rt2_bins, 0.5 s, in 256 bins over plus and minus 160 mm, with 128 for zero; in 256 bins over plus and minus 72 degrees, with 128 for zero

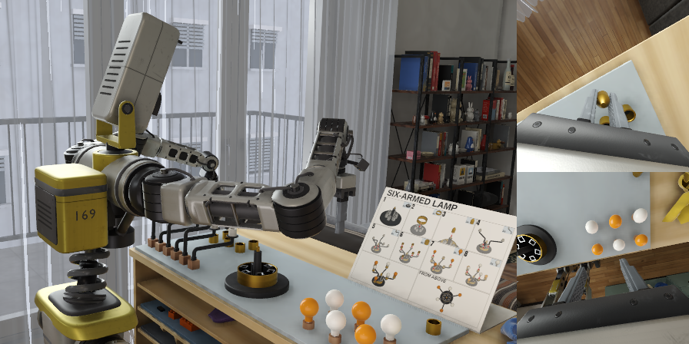R 390 -350 267, 0 0 -100, 3 -100 0, 60. L 577 422 80, 12 13 -98, 75 -66 0, 20. Base. Camera -500 -1215 613, 61 77 -18, 79 -62 3

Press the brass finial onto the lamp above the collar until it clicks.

0 128 128 128 128 128 128 115 107 60 170 128 128 128 255 128 128 128
